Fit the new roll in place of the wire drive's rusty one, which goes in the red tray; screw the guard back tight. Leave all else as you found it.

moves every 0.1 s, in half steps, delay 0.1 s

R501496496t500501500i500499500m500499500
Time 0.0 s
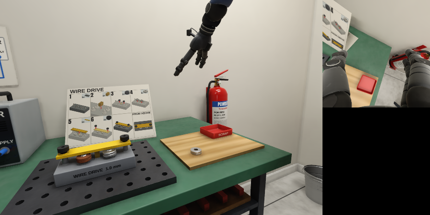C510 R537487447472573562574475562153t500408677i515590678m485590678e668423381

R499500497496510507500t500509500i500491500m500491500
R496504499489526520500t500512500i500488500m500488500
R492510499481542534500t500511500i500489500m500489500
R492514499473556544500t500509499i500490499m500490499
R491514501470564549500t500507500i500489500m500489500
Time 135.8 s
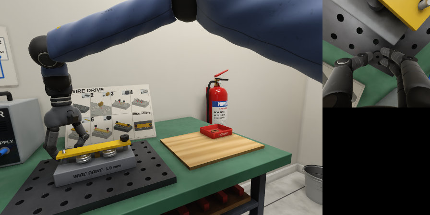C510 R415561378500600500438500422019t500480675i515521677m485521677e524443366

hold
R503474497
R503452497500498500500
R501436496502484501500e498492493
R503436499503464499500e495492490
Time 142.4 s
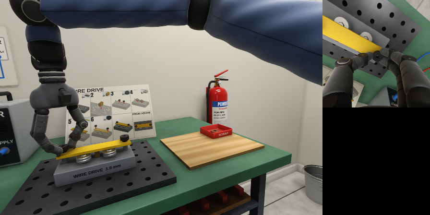C510 R427543354500600500427500432017t500481676i515519677m485520677e535447375

R504496495500592500500
R501496496500592500500
R501496496500590500500e494500498
R501496496500590500500t500515494i500488496m500487495e496492494
R501496496500592500500t500503499i500498499m500498499
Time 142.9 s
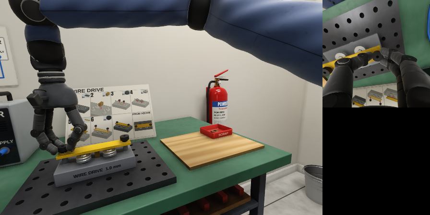C510 R427543354500600500401500510017t500480676i515519677m485520677e535447374

R501496496500576500500t500499500i500501500m500501500
R500492500500506500500t500498500i500502500m500502500e497490491
R501490503500438500500t500497500i500503500m500503500
R502490501500408500500t500494500i500507500m500507500
R500494500500402500500t500493500i500508500
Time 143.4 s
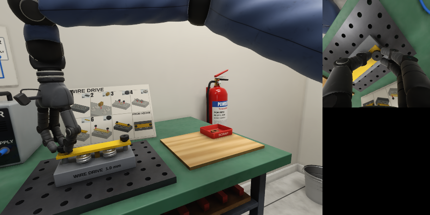C510 R427542354500600500407500536024t500476676i515522678m485523678e535444372

R500496500502402501500i500506500
R501496498502402501500t500497500i500503500
R501496498502404501500e497486489
R501496498500404500500
R503498499500404500500
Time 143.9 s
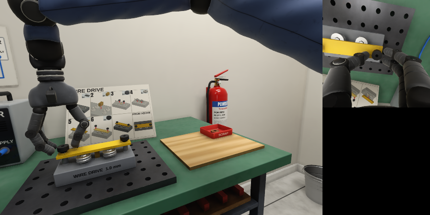C510 R426542354500600500415500448037t500470676i515529678m485529678e536438368

R501496496500404500500
R501496498502402501500
R501496498502400501500
R503496497500400500500e497484482
R501496496500398500500
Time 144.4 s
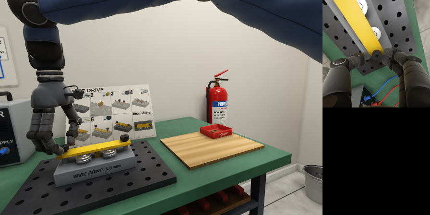C510 R426542354500600500489500401037t500470676i515529678m485529678e536431362

R501498498500398500500
R501496498500398500500
R501494496501398503500
R501494496501398503500
R503496497500400500500
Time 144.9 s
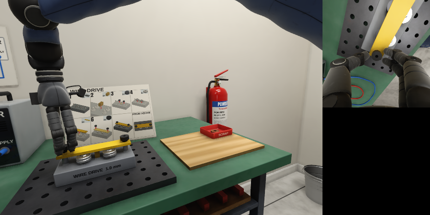C510 R426542354500600500575500434037t500470676i515529678m485529678e536423355

R501498496500404500500e492486479
R501496496499404502500e496498494
R503496499499402502500e497504503
R503498499502404501500e494506504
R501498496502404501500e492506504
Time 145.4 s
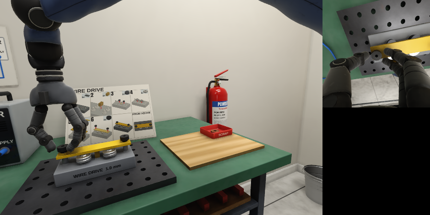C510 R426542354500600500598500521037t500470676i515529678m485529678e536419349

R502498494500404500500e493506502
R502500494500404500500e493506502
R502500494500404500500t500505500i500495500m500495500e492506504
R502498494500404500500t500512500i500489500m500489500e494506504
R504496495500412500500i500489500e496506505
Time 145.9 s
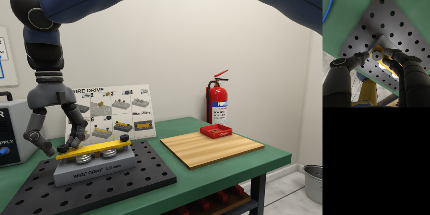C510 R426543353500600500544500590036t500470676i515529678m485528678e535419349

R503496497500448500500t500504499i500497499m500497499
R503496497500482500500t500513494i500489496m500490496
Rt500525487i500480491m500481492
Rt500529485i500475490m500477491
R501494498502510501500t500529485i500475490m500477491
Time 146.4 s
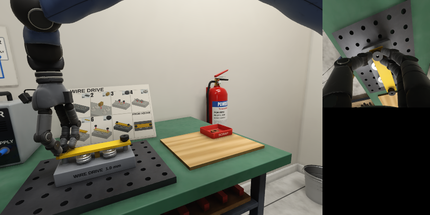C510 R426543353500600500504500600019t500480675i515521677m485520677e536419349

R501494498500546500500t500529485i500475490m500476490
R499494497499580502500e496542545
R498494499499596502500
R498494499500600500500e492542539
R498494499500602500500
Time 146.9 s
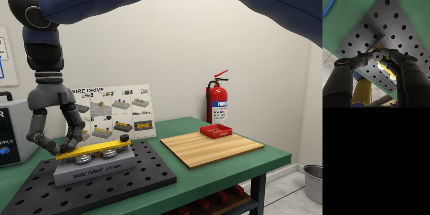C510 R426543353499600500551500586017t500480675i515520677m485519677e536425356

R497494501500602500500
R499494502500602500500
R499494502500604500500
R501494503499602502500e495534530
R501494503499600502500
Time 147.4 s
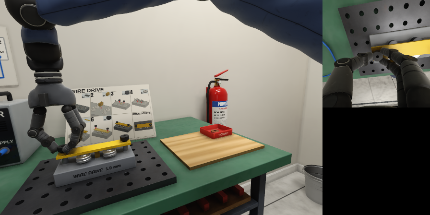C510 R425543354500600500600500507017t500480675i515520677m485520677e535432363

R501494503500602500500
R504492501500602500500e493530521
R504494501500600500500e495532522
R504494501500598500500
R504492501500596500500
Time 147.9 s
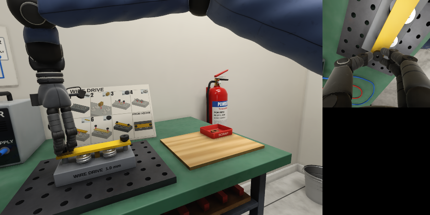C510 R426543355500600500564500423017t500481675i515520677m485520677e535440369

R504492499500596500500
R506494500500596500500e496526518
R504494499500596500500
R505494497500598500500
R505492497500598500500e494522513
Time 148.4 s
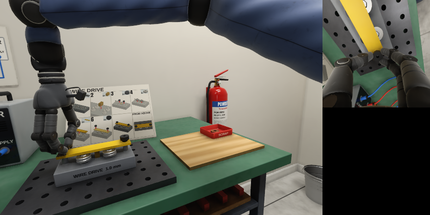C510 R426543355500600500479500402017t500481675i515520677m485520677e535445373

R505494497500596500500e494514506
R505494497500590500500
R506492496500588500500
R504494495501588498500e495488490
R504494495501590498500
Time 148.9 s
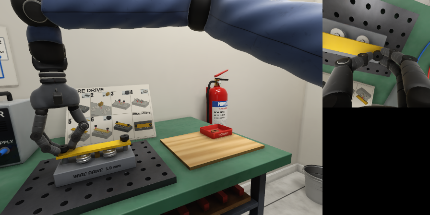C510 R427543354499600500412499453017t500481675i515520677m485520677e535448375

R502492494500592500500
R501494496500594500500t500523489i500480492m500480492
R502494494500594500500t500509497i500492498m500492498
R502494494500590500500t500499500i500501500m500501500e492504499
R501492496500540500500t500498500i500502500m500502500
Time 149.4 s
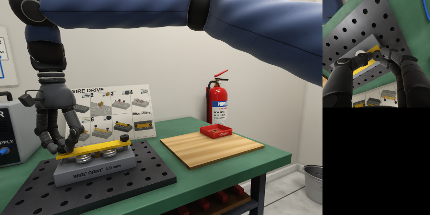C510 R427543354500600500407500537018t500480675i515521678m485520677e535448375

R500490500500466500500t500497500i500503500m500503500
R500492500500418500500t500497500i500503500m500504500
R500494500502404501500t500494500i500505500m500506500
R500496500502402501500t500493500i500505500
R500496500500402500500t500495501e495490490
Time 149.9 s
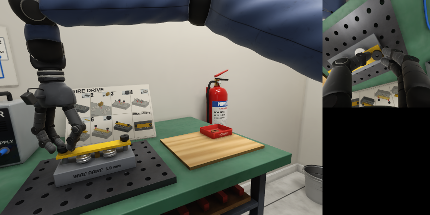C510 R427542354500600500400500509028t500475676i515525678m485525678e535444373

R501498498500402500500m500502501
R501498498502404501500
R503496499502404501500
R501494496500402500500e496486486
R501496498500402500500
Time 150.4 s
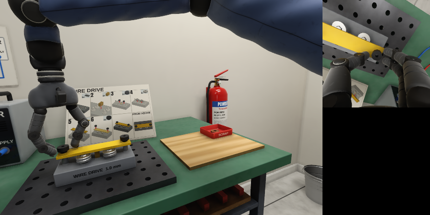C510 R426542354500600500431500427037t500470677i515529678m485529678e536439369

R501498498502404501500
R501496498502404501500
R501494496502402501500
R503496497500400500500e497484484
R503496499500400500500
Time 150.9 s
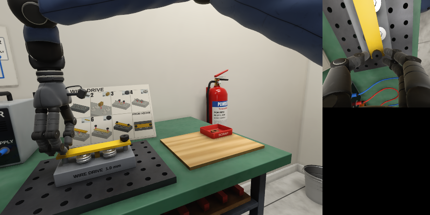C510 R426542354500600500516500401037t500470677i515529678m485529678e536432363

R501496498500398500500
R501496496502398501500
R501496496501400503500
R501496496499400502500
R501496496500400500500e491480474
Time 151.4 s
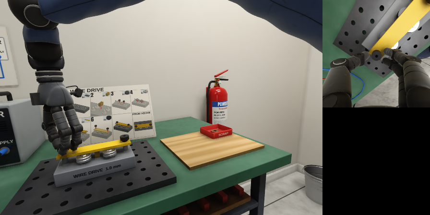C510 R426542354500600500590500456037t500470677i515529678m485529678e536425356

R501498496502400501500
R501498496500402500500e494486479
R503496497500402500500e496496492
R503498499499402502500e496504501
R503500497499404502500e494506504
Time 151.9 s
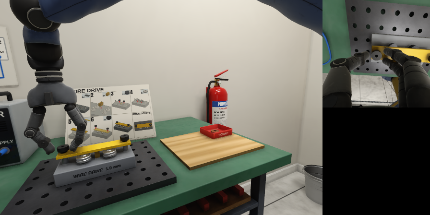C510 R426542354500600500589500546037t500470677i515529678m485529678e535419349

R502500494502404501500t500502500i500498500m500497500e492506504
R502498494502404501500t500510500i500490500m500489500e492506504
R502496494500404500500t500512500i500488500m500488500e495506503
R504496495500428500500t500505499i500496499m500496499e495506503
R503496497500468500500t500514494i500489496m500488495
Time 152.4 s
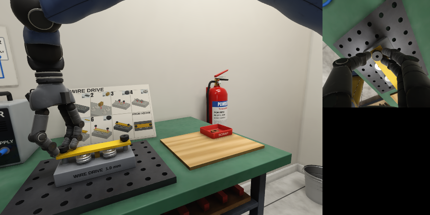C510 R426543353500600500518500598023t500477677i515522678m485522679e536419350

Rt500522489i500483492m500482491
R501496496500500500500t500520491i500483494m500483493
Rt500520491
R501494498500526500500i500483494m500484494
R499494497500564500500t500523489i500481492m500481492e493532534
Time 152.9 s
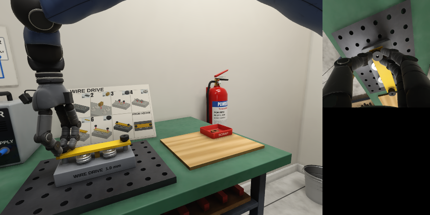C510 R426543353500600500504500600018t500480675i515521677m485520677e536419349

R498494499500590500500t500522490i500482493m500482493
R498494499500600500500t500524488i500479492m500480492e493542542
R498494499500602500500t500528486i500478491m500477491
R497494501500602500500t500529485i500476490m500476490
R497494501500602500500
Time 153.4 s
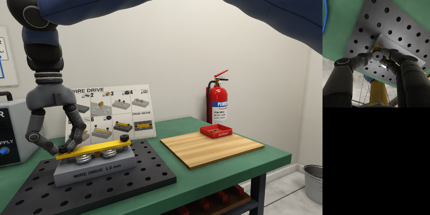C510 R426543353500600500573500568017t500480675i515520677m485519677e535427359

R499494502500604500500
R501494503500602500500e495534530
R501494503500602500500
R501494503500602500500
R503492503502602501500e495532522
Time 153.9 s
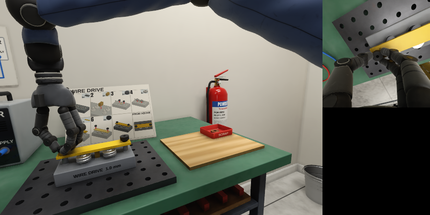C510 R425543354500600500598500480017t500480675i515520677m485519677e535435365

R503492503502602501500
R505494504500600500500
R506492502500598500500
R506492502500598500500
R506494500500596500500e496528520
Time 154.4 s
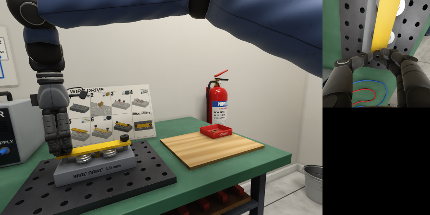C510 R426543355500600500533500406017t500481675i515520677m485519677e535442371

R506494500500596500500
R507492498500598500500
R507492498500598500500
R507494498500596500500e494522513
R506492496500594500500
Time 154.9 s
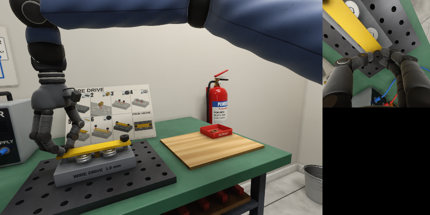C510 R427544355500600500453500411017t500481675i515521677m485519677e535446374

R506492496500590500500e495506503
R506492496500588500500e495498496
R504492495500590500500e497488489
R504492495500592500500
R502492494500592500500
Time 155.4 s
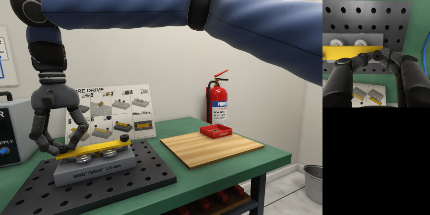C510 R427544354499600500403500477017t500481675i515521677m485519677e535447374

R502494494500594500500t500516493i500486495m500487495
R502494494500592500500t500502500i500499500m500499500
R502492494498572499500t500499500i500501500m500501500e492502499
R501492498500504500500t500498500i500502500m500502500e496492494
R500490500500436500500t500497499i500503499m500503499e497488491
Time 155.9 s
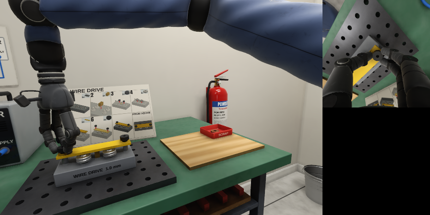C510 R427543354500600500416500555020t500479676i515522678m485521678e535448375

R500492500500408500500t500494500i500506500m500507500
R498496499500402500500t500492500i500506500m500507500
R500498500502402501500t500493501i500504501
R500496500502404501500t500497501
R503496499500404500500e497490491
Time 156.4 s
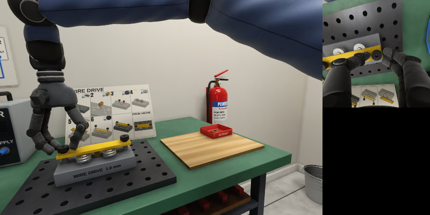C510 R427543354500600500402500482036t500470676i515528678m485528678e535442371

R503496499500404500500
R501496498500404500500
R501496498502404501500
R501496496502402501500
R501496496500402500500e498486487
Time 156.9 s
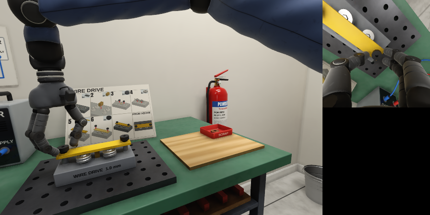C510 R426543354500600500454500411037t500470677i515529678m485529678e536437367

R501496498500402500500
R502498501500400500500
R501496496500400500500
R501496496501400503500
R501496496501398503500
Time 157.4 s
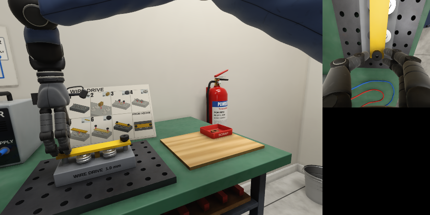C510 R426543354501600500543500410037t500470677i515529678m485529678e536430361

R503496497500398500500e494482479
R501496498500398500500
R501496498500398500500
R501496496501400503500
R501496496501402503500
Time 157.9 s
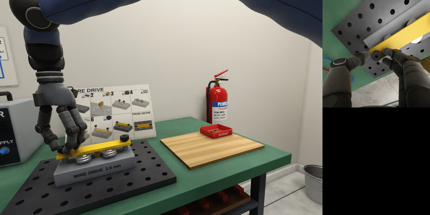C510 R426543354501600500599499484037t500470677i515529678m485529678e535423354

R503496497500404500500e494492486
R503498497500404500500e494504500
R503500497500402500500e496508507
R501500496500402500500e494506504
R502498494500404500500t500506500i500494500m500495500e495506503
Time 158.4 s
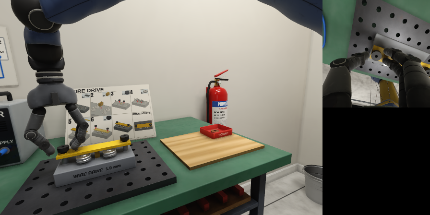C510 R426543354500600500573500568037t500470677i515529678m485529678e535419350

R502498492502404501500t500512500i500488500m500489500e495504503
R502496494502414501500m500489500e497504503
R503496497500448500500t500504499i500496499m500497500
Rt500513494i500489495m500491496
R501496496500498500500t500523488i500481491m500483492
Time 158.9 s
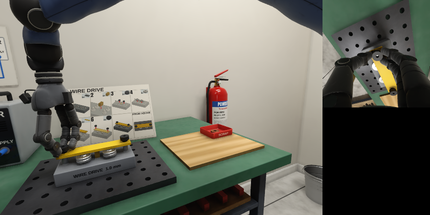C510 R426543353500600501505499600021t500478677i515521679m485521678e536419349

R501496496t500525488i500480492m500482493
R501494496500510500500t500528486i500477491m500480492
R501494498499544502500t500529485i500476489m500479491
R498494499499580502500t500530485i500474489m500477491e497538543
R498494499500598500500e492548550
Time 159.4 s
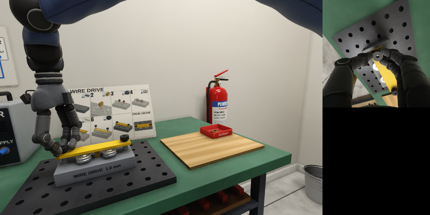C510 R426543353500600500518500598017t500481675i515520677m485520677e536420351

R498494499500602500500
R497494501500602500500
R499494502500602500500
R499494502500602500500e493536529
R499494502500602500500t500529486i500476490m500479491
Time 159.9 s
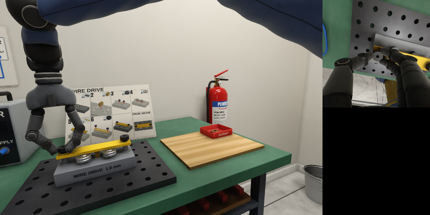C510 R426544354500600500590500544017t500481675i515520677m485519677e535429360

R501494503499602502500
R501494503500602500500
R503494503500600500500e493532523
R504494501500600500500t500528486
R504494501500598500500
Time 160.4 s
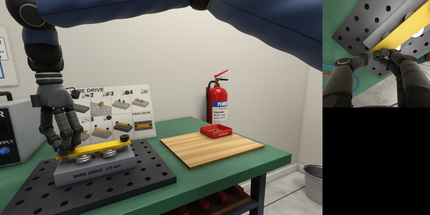C510 R425544354500600500588500452017t500481675i515520678m485519677e535437367

R506494502500598500500
R506492502500598500500t500527487m500480492e496526520
R506494500500598500500e494528519
R506494500500598500500
R505492497500596500500
